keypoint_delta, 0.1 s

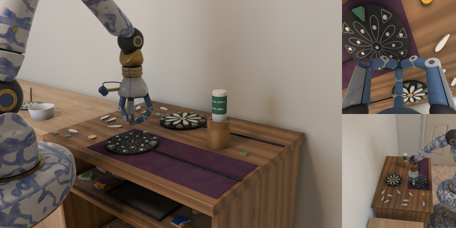R -121 348 983, -2 100 1, 10 0 99, 9, tips 0 -13 131, 11 6 132, -11 6 131. Base. Camera 391, -1 31 95, 100 3 0

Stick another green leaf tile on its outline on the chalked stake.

R538504476502500507502501489t500504498i492496495m507496495 B500500500
